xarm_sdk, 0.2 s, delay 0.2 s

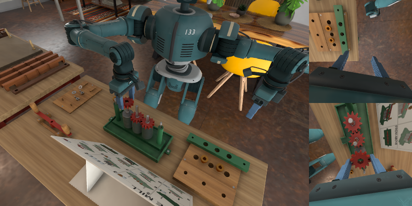R 447 -81 997, 0 0 -100, 99 -17 0, 56. L 310 386 1027, 1 0 -100, -91 41 -1, 68. Base. Camera 846 181 1475, -66 -24 -72, -38 92 5
right.set_servo_cartesian([446.7, -80.6, 996.8, 179.7, 0.2, 80.4])
right.set_gripper_position(433)
left.set_servo_cartesian([310.1, 386.3, 1026.6, -179.3, 0.1, -114.3])
left.set_gripper_position(524)
base.move(0.0, 0.0, 0.0)

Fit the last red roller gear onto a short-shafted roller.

right.set_servo_cartesian([445.5, -81.6, 987.8, 180.0, -0.3, 80.4])
right.set_gripper_position(356)
left.set_servo_cartesian([310.0, 386.3, 1026.6, -179.3, 0.1, -114.3])
base.move(-0.1, -0.2, 0.0)
